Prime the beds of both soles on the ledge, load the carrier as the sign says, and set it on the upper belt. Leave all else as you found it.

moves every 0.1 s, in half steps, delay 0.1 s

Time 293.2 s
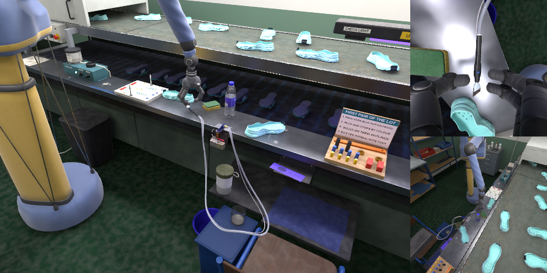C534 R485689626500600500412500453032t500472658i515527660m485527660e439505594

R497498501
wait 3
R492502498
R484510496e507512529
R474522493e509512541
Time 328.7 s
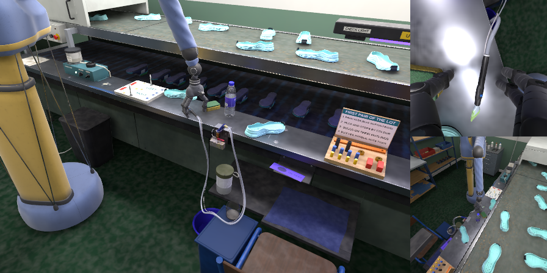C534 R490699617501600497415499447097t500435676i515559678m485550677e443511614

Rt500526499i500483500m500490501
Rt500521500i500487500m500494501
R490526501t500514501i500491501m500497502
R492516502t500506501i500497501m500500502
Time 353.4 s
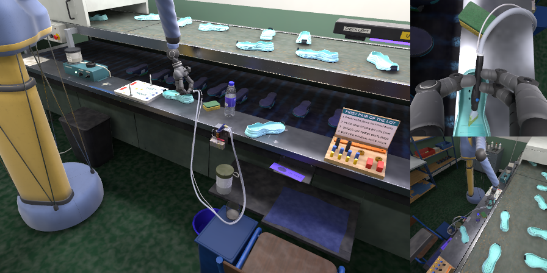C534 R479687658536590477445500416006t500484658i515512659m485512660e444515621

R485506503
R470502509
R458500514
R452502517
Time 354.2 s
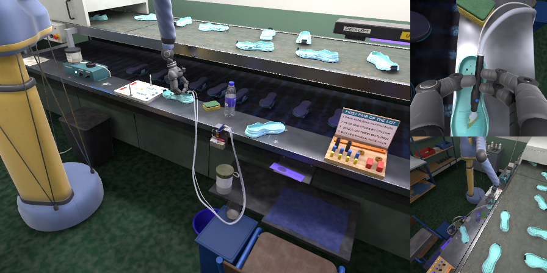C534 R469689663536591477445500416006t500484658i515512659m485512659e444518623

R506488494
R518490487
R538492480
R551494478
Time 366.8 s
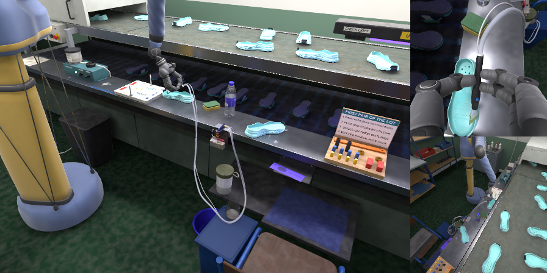C534 R463679656552585488451518415006t500484658i515512659m485512660e443509618

R491502479509498505500
R494498490505500503500
hold
R499496497
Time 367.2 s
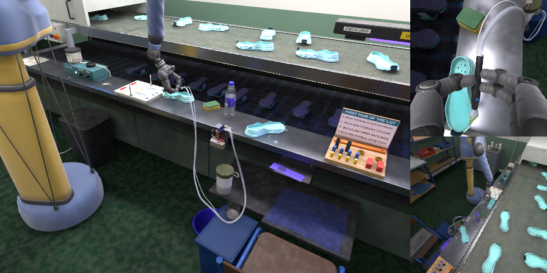C534 R461680653550586493451522416006t500484658i515512658m485512660e443503615

R499496497500498500500
R498496499
hold
hold
Ri500484490m500487493
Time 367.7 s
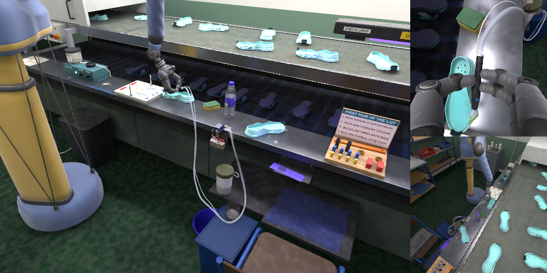C534 R462680653550587494452522415006t500484658i515512659m485512660e443503615

R499498497
R507500488503504504500
R516502475504508509500
R535504456507516517500
R549508438507522524500
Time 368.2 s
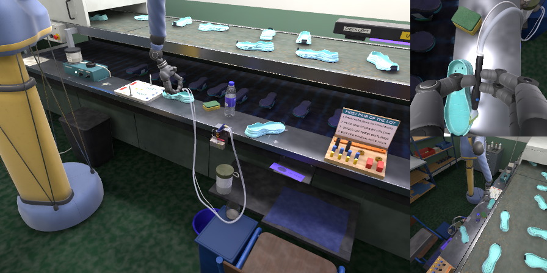C534 R464681649545589493447521418006t500484658i515512659m485512660e443501614

R561512426509526530500
R563512421512528532500
R564512419511528533500
R564514419511528533500
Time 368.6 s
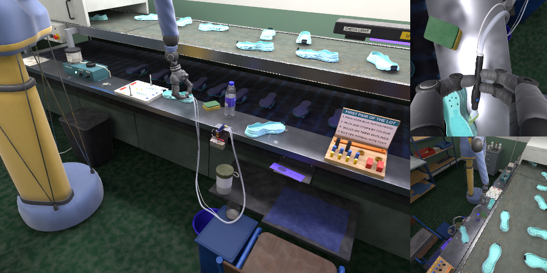C534 R477685634524597493428513432006t500484658i515512659m485512660e442495612

R560520423511526531500
R553528431509524525500
R533544456507516517500
R514554478
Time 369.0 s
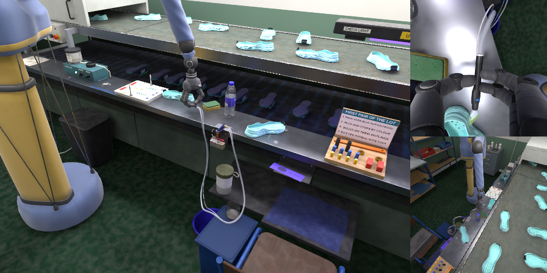C534 R489690619503600498415501447006t500484658i515512659m485512660e442499613

R498554495
R496542498i500485491
R497526501
R497514501500500500500
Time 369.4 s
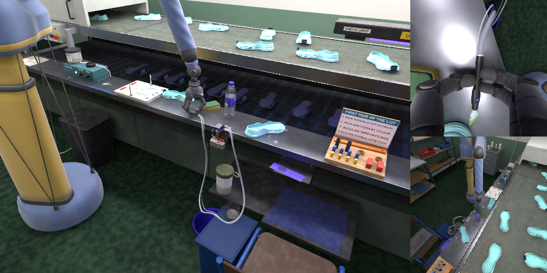C534 R489701617501600499415500448006t500484658i515512659m485512660e443511616

R498506499
hold
hold
Rt500513492i500488494m500490495
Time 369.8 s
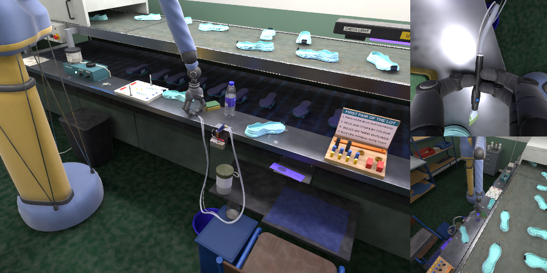C534 R489703617500600499415500448006t500484658i515512659m485512660e443513617

Rt500505497i500496498m500496498
Rt500499500i500501500m500501500
Rt500498500i500502500m500502500
Rt500497500i500503500m500503500
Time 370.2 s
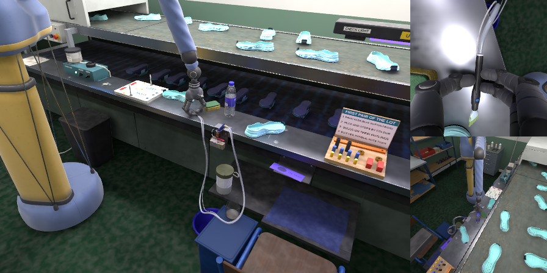C534 R489703617500600499415500448009t500482658i515513659m485513660e443514617

Rt500496500i500504500m500504500
Rt500488500i500513500m500515500
Rt500482502i500521502m500521502
Rt500479510i500525515m500525514
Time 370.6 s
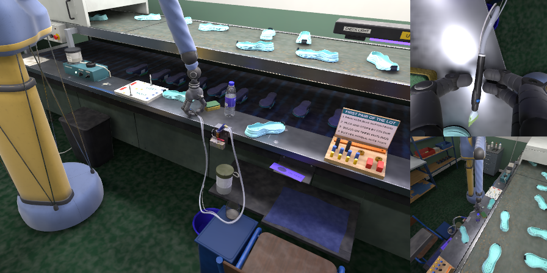C534 R489703617501600499415500448026t500474658i515522659m485522660e443514617

Rt500469518i500520516m500523516
Rt500467516i500525516m500531517
Ri500526510m500531511
Ri500523506m500529507
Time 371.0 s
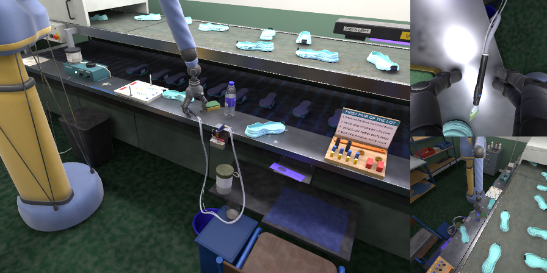C534 R490699617501600499415501448073t500449674i515545676m485544676e443511616

Rt500487501i500519503m500525503
Rt500483500i500507501m500512501
R486536497499500497500t500496500i500500499m500506499
Rt500508500m500504499
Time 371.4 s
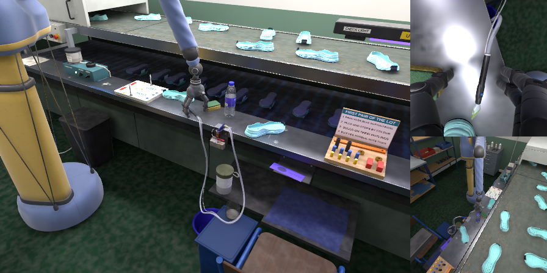C534 R491698618499600499414499448100t500431677i515557679m485551679e443511616

Rt500513501i500494500m500492500
Rt500528500i500482500m500480498
R488528498t500530499i500480499m500479497
R489522499t500521500i500488500m500495501
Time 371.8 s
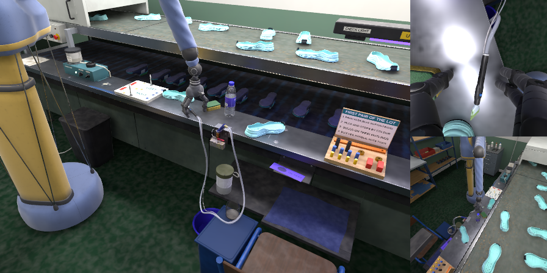C534 R490698617500600499414500449089t500437676i515555677m485542676e443511616

R491510500t500511500i500493501m500510502
R493496501i500499502m500515503
R492476502t500501501i500501502m500513502
R491456504500498500500t500498501i500503501m500510501
